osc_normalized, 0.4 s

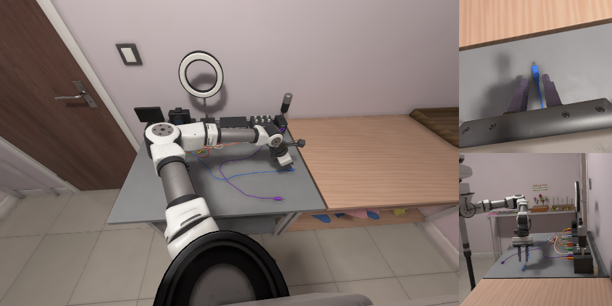R 659 -318 852, 2 -53 -85, -100 -4 0, 26. Base. Camera 249 -7 1412, 67 -6 -74, -9 -100 0

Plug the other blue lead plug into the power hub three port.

[-0.004, -0.007, -0.014, -0.005, 0.000, -0.008, 0.53, 0.000, 0.000, 0.000]
